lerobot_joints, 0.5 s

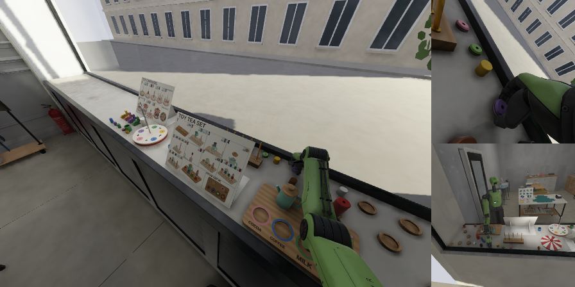R joints 50 3 52 -63 -17, 741 -201 17, 4 -21 -98, 98 19 0, 34, tips 15 21 125, 24 71 125, 6 69 126, -10 40 66. Torso joints 749. Base. Camera 130 29 599, 73 26 -63, 34 -94 0
{"j1.pos": 50.2, "j2.pos": 2.8, "j3.pos": 51.6, "j4.pos": -63.0, "j5.pos": -16.8, "grip.pos": 36, "thumb_x.pos": 15.0, "thumb_y.pos": 20.9, "thumb_z.pos": 124.8, "index_x.pos": 23.8, "index_y.pos": 71.3, "index_z.pos": 125.4, "middle_x.pos": 6.0, "middle_y.pos": 69.0, "middle_z.pos": 125.6, "ring_x.pos": -10.0, "ring_y.pos": 40.4, "ring_z.pos": 66.3, "t1.pos": 749.0, "forward.pos": 0.0, "left.pos": 0.0, "turn_left.pos": 0.0}

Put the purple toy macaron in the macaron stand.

{"j1.pos": 49.8, "j2.pos": 3.6, "j3.pos": 55.9, "j4.pos": -67.0, "j5.pos": -16.1, "grip.pos": 18, "thumb_x.pos": 16.0, "thumb_y.pos": 31.1, "thumb_z.pos": 122.3, "index_x.pos": 23.5, "index_y.pos": 65.7, "index_z.pos": 124.3, "middle_x.pos": 6.0, "middle_y.pos": 65.9, "middle_z.pos": 123.5, "ring_x.pos": -10.0, "ring_y.pos": 40.5, "ring_z.pos": 61.2, "t1.pos": 749.0, "forward.pos": 0.2, "left.pos": 0.0, "turn_left.pos": 0.0}
